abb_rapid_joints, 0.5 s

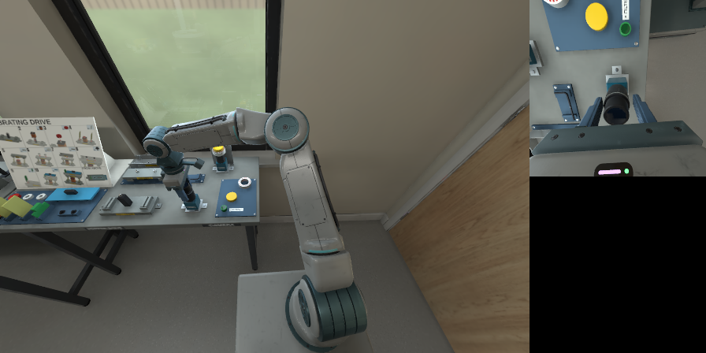R joints -6 51 71 89 -50 76 -7, 434 409 903, 2 1 -100, -100 0 -2, 54. Torso joints 407. Base. Camera 4 145 1419, 69 -5 -73, -7 -100 0
MoveAbsJ [-6.1,51.2,71.0,88.6,-50.3,75.7,-7.1], vmax, fine, tool0;
g_MoveTo 54.1;
Set_torso [407.1];
Set_base [0.0,0.0,0.0];

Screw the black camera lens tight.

MoveAbsJ [-4.0,59.1,81.0,88.3,-59.4,82.9,-67.2], vmax, fine, tool0;
